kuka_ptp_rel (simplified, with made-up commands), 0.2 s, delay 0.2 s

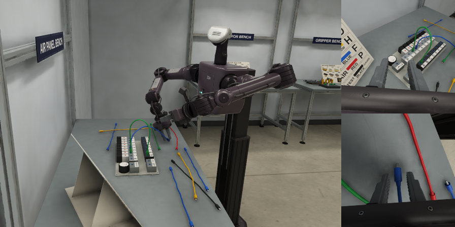R joints 72 61 -102 118 -70 2 96, 278 -193 30, -32 22 -92, -68 62 39, 29. L joints 13 113 -26 110 -4 47 -95, 498 310 346, 44 -76 -47, -87 -50 0, 33. Torso joints 769. Base. Camera 947 1416 742, -37 -88 -30, -93 38 5

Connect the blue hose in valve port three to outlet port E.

R: PTP_REL {A1 -0.19, A2 -0.10, A3 -0.05, A4 -0.05, A5 0.16, A6 -0.17, A7 0.00}
